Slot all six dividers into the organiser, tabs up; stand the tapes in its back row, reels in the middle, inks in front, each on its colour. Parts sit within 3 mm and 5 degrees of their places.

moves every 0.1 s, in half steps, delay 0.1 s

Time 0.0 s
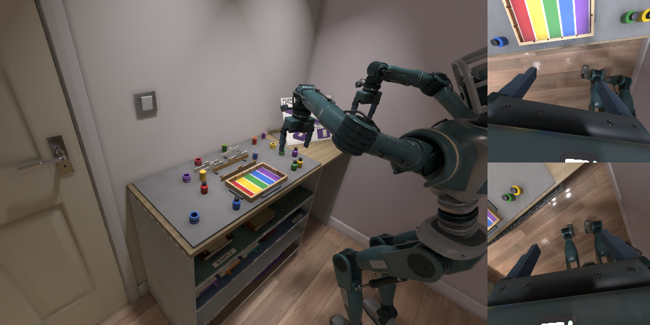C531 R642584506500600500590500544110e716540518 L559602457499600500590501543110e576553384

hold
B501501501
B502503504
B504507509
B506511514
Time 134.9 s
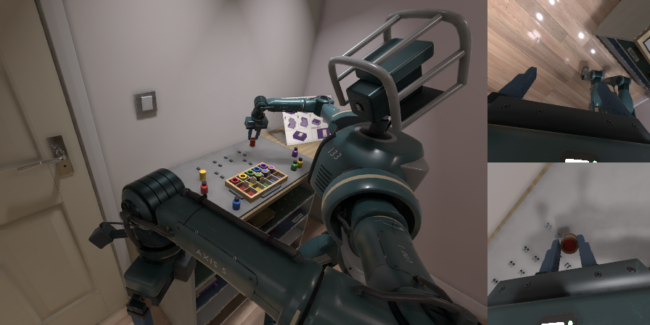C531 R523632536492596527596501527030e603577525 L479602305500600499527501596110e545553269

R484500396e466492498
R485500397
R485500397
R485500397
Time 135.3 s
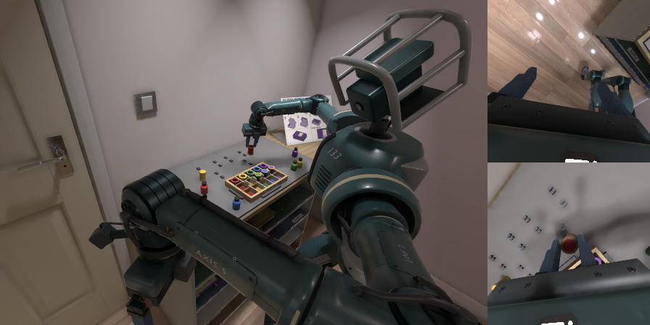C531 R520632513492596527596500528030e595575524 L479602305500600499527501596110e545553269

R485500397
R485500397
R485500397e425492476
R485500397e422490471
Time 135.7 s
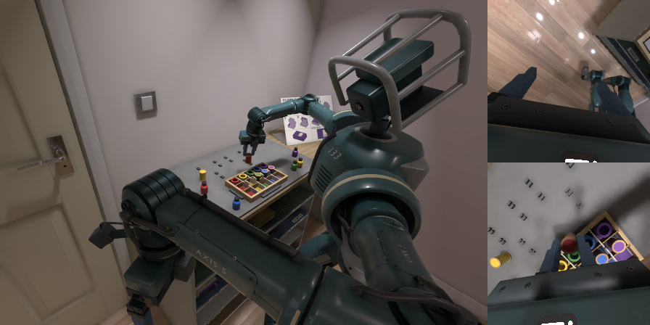C531 R517632491492596526596500528030e582575521 L479602305500600499527501596110e545553269

R484500399e418494463
R487500402e423494459
R489500410e430496458
R490500423500498500500
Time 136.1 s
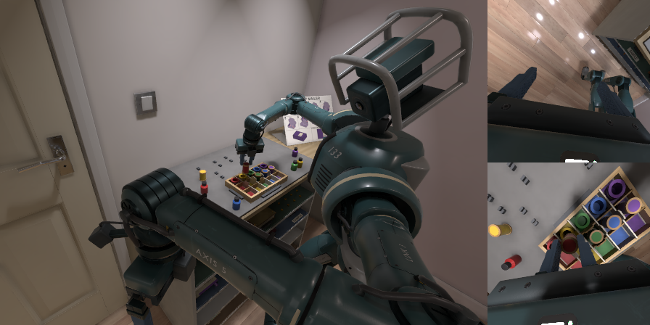C531 R514632469492596526596500528030e564573514 L479602305500600499527501596110e545553269

R491500446
R496506469
R496518487
R497530497
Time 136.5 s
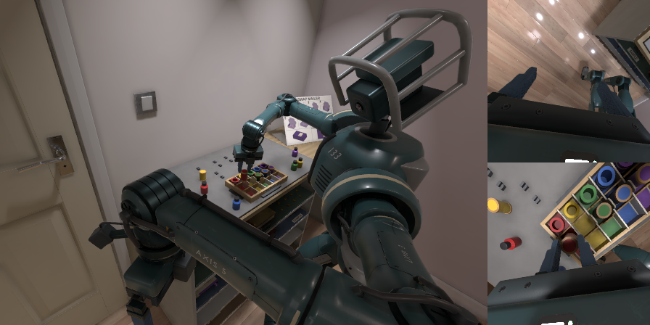C531 R512632456492596526596500528030e554573507 L479602305500600499527501596110e545553269

R500528500
R500518500
R500508500
hold
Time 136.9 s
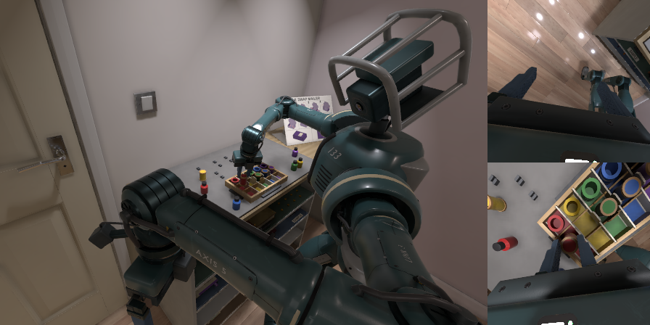C531 R512638455492596526596500528030e554576506 L479602305500600499527501596110e545553269

hold
R500506500
R500512500
R500522500
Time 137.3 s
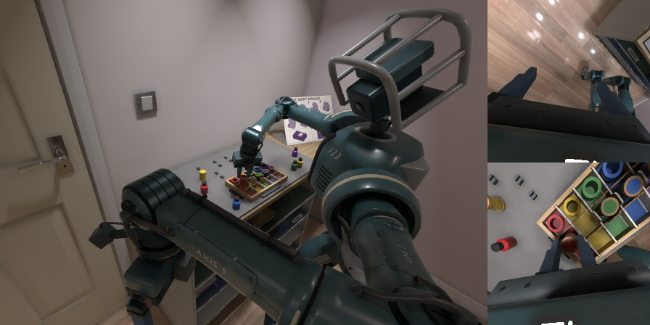C531 R512639455492596526596500528030e553576506 L479602305500600499527501596110e545553269

R500530500
R500530500499500501500
R503524500
R501514501
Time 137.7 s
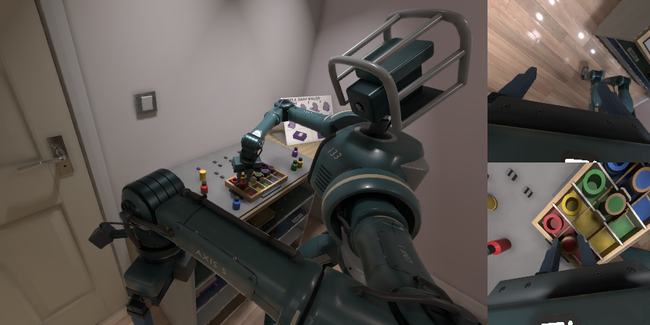C531 R512645455492596526596501528030e553579506 L479602305500600499527501596110e545553269

R500506500500500500510
R499502499500500500507
hold
R500500500
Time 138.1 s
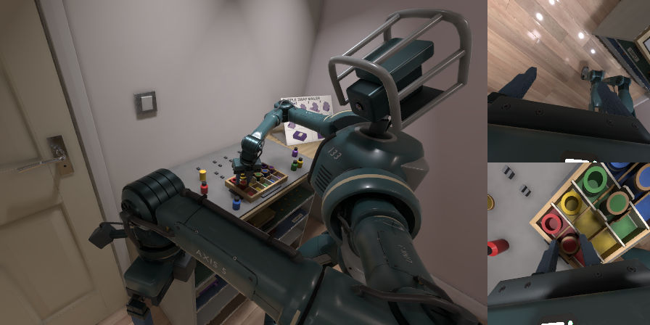C531 R512646455492596525596501528037e553580506 L479602305500600499527501596110e545553269

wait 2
R500488500
R500474500
R496468501
R488470505499502499509
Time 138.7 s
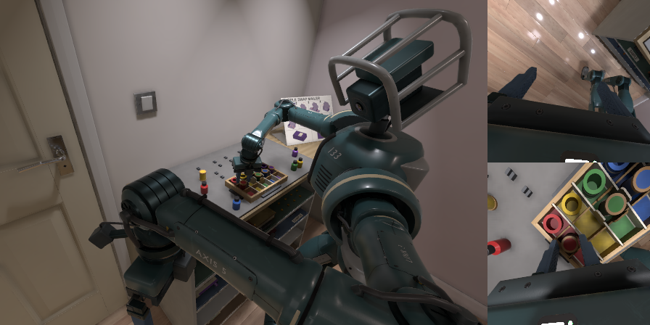C531 R512643455492596525596501528037e554579506 L479602305500600499527501596110e545553269

R468482513494508497500
R445494520490514498500
R426500526487518498500
R411502532486520496500
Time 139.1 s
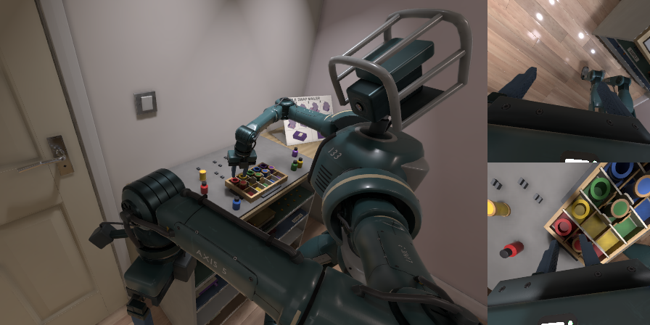C531 R503639459495598521598501521037e553578506 L479602305500600499527501596110e545553269

R403502533485522498500
R403502533483522499500
R405500532484520501500
R408502532484520501500
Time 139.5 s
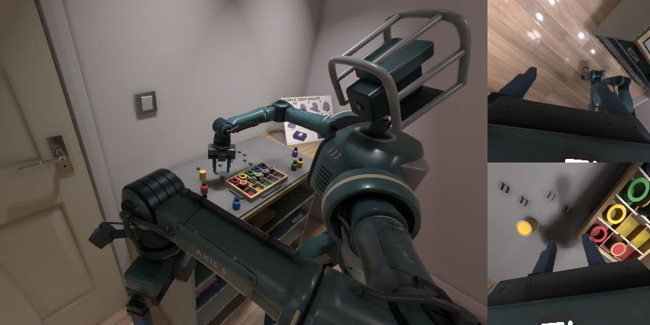C531 R485640465499599511600500507046e548580501 L479602305500600499527501596110e545553269

R422508527487518501500
R441516521491514502500
R463518512494508503500
R481516506
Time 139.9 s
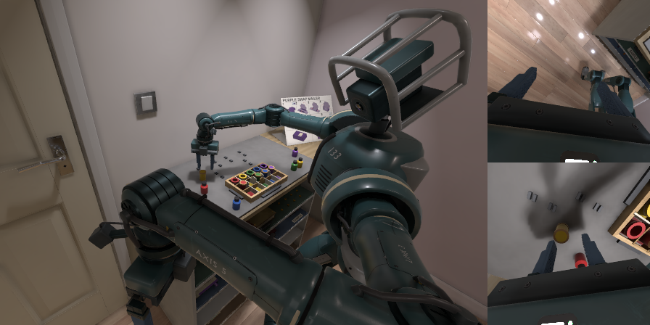C531 R469641471501600501600499494046e540582492 L479602305500600499527501596110e545553269

R493510501
hold
hold
hold
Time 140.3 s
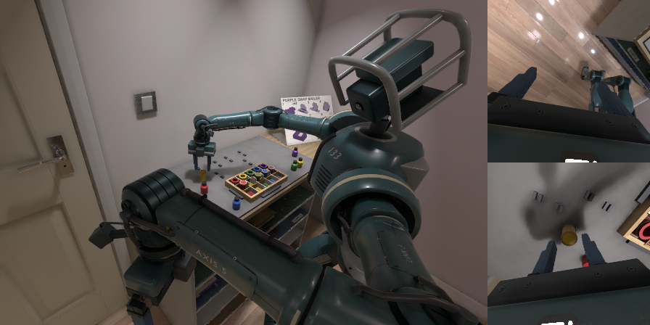C531 R466644471500600500600500493046e539583490 L479602305500600499527501596110e545553269

R500510500
R501520499
R501522499
R500516500
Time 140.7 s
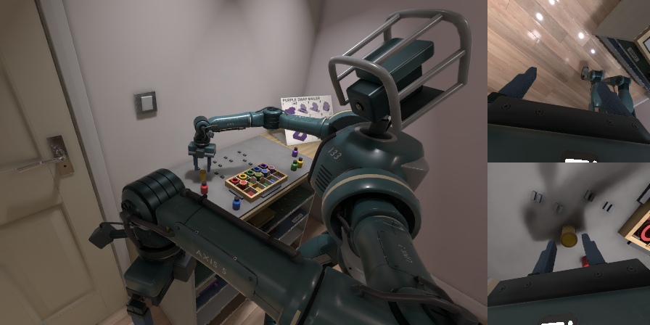C531 R466646471500600500600500493046e539585490 L479602305500600499527501596110e545553269

hold
hold
R500500500500500500460
R500500500500500500460
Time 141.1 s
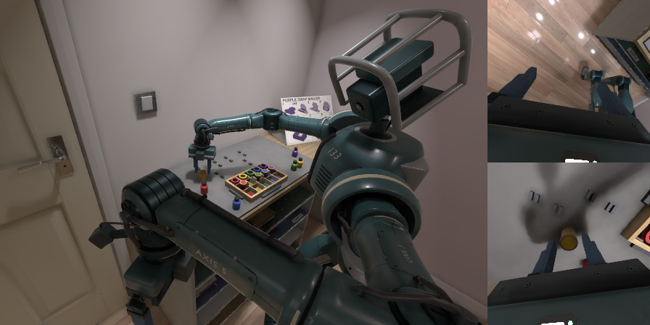C531 R466648471500600500600500493046e539585490 L479602305500600499527501596110e545553269

R500500500500500500460
R500500500500500500467
hold
hold
